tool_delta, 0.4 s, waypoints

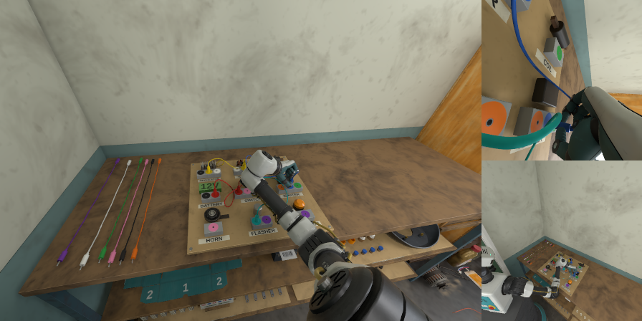R 235 518 552, 66 73 -20, 33 -4 94, 1, tips 17 35 106, 19 57 110, 6 45 63, -10 43 56, -22 42 51. Base. Head -41 34. Camera 561, 2 60 80, 100 -4 0

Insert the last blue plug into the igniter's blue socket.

R504501501500500500499t502513493i503487491m500500500r500500500l500500501 B500500500
